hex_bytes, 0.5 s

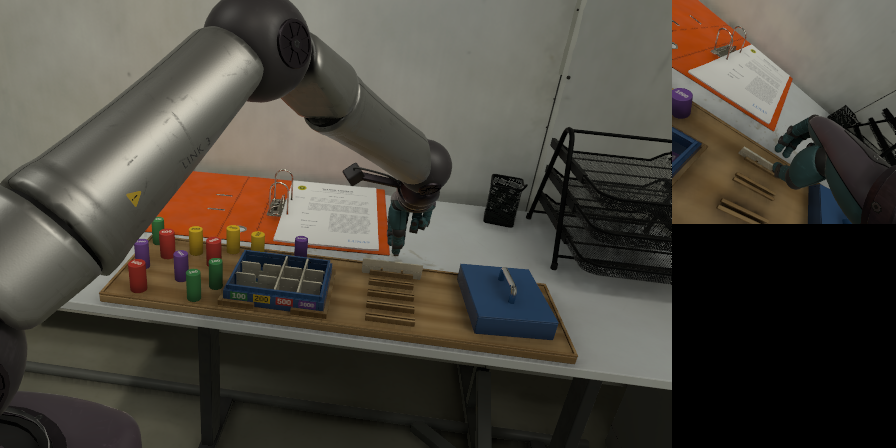R 147 456 869, 1 100 9, 10 -9 99, 13, tips 15 33 124, 24 61 125, 7 61 125, -10 40 66, -22 39 59. Base. Camera 538, 4 44 90, 100 -8 0

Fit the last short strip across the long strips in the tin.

8127EB9DB800800800DB0800800800800800800800800800800800800800800800800800800
